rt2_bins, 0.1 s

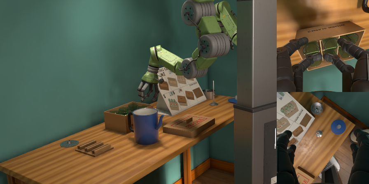R 491 -292 374, 35 -23 -91, -55 -84 -1, 126, tips 18 -74 147, 18 74 147, -18 74 147, -18 -74 147. L 460 271 157, 13 27 -95, -22 95 24, 61, tips 18 38 147, 18 -39 147, -18 -8 141, -18 9 141. Base. Camera -1169 1215 640, 85 -47 -23, -50 -87 -7

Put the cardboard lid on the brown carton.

0 128 128 128 128 128 128 0 128 128 128 128 128 128 128 128 128 128 128 128 119 115 126 125 136 103 132 128 128 128 128 128 128 128 128 128 128 128 128 128 128 128
